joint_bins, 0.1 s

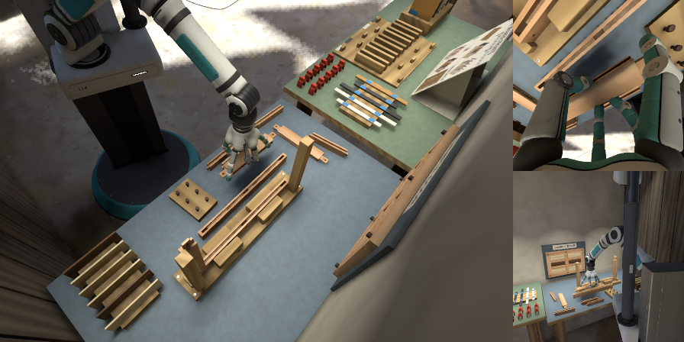R joints -34 42 89 0 49 -166, 555 339 126, 0 0 -100, -94 -34 0, 37, tips 0 -28 147, 89 -29 145, 15 22 146, -14 22 146, -91 -29 145. Torso joints 649. Base. Camera 1062 98 934, -46 27 -85, 44 90 5

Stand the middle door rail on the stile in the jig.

128 128 128 128 128 128 36 128 128 128 128 128 128 128 128 128 128 128 128 128 128 128 128 127 130 128
